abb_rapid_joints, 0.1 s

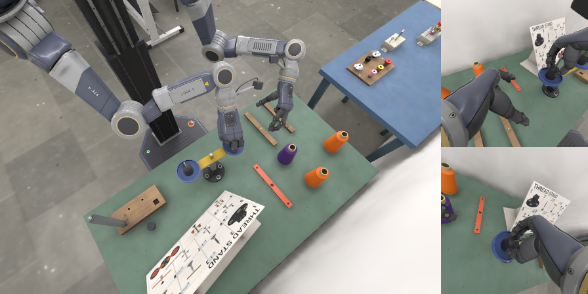R joints -27 45 -49 68 -5 -102 90, 462 117 211, 0 1 -100, 90 -44 0, 25, tips 14 26 124, 23 66 125, 6 66 125, -10 43 56, -22 42 51. L joints 53 21 -21 81 58 -93 -28, 454 274 202, -16 -59 -79, -96 27 0, 96, tips 15 11 124, 24 -103 125, 6 -104 125, -10 -40 66, -22 -39 60. Torso joints 691. Base. Camera 699 -112 900, -33 23 -92, 61 79 -1
T_ROB_R: MoveAbsJ [-27.0,45.5,-48.6,67.7,-4.6,-102.1,90.4], vmax, fine, tool0;
T_ROB_R: g_MoveTo 24.9;
T_ROB_R: Set_thumb [14.5,26.5,124.2];
T_ROB_R: Set_index [23.5,66.3,125.1];
T_ROB_R: Set_middle [5.9,66.3,125.4];
T_ROB_R: Set_ring [-10.1,43.3,55.8];
T_ROB_R: Set_little [-21.8,41.6,50.8];
T_ROB_L: MoveAbsJ [52.7,21.0,-21.0,80.7,58.3,-93.3,-27.6], vmax, fine, tool0;
T_ROB_L: g_MoveTo 96.0;
T_ROB_L: Set_thumb [15.4,10.5,123.5];
T_ROB_L: Set_index [24.1,-102.7,125.4];
T_ROB_L: Set_middle [6.1,-104.4,125.3];
T_ROB_L: Set_ring [-10.0,-40.0,65.8];
T_ROB_L: Set_little [-21.6,-39.3,59.7];
Set_torso [691.4];
Set_base [0.0,0.0,0.0];

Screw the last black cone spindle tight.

T_ROB_R: MoveAbsJ [-37.7,52.5,-38.6,50.4,-4.4,-111.2,111.5], vmax, fine, tool0;
T_ROB_R: g_MoveTo 10.3;
T_ROB_R: Set_thumb [15.5,33.5,123.2];
T_ROB_R: Set_index [23.5,63.3,125.1];
T_ROB_R: Set_middle [5.9,62.3,124.4];
T_ROB_R: Set_ring [-10.2,43.6,55.6];
T_ROB_R: Set_little [-21.4,41.5,50.8];
T_ROB_L: MoveAbsJ [52.7,21.0,-21.0,80.8,58.4,-93.3,-27.6], vmax, fine, tool0;
T_ROB_L: Set_thumb [15.4,10.0,124.0];
T_ROB_L: Set_index [24.2,-104.7,125.2];
T_ROB_L: Set_middle [6.0,-104.6,125.2];
T_ROB_L: Set_little [-21.4,-39.3,59.8];
Set_base [-0.2,-0.2,0.0];
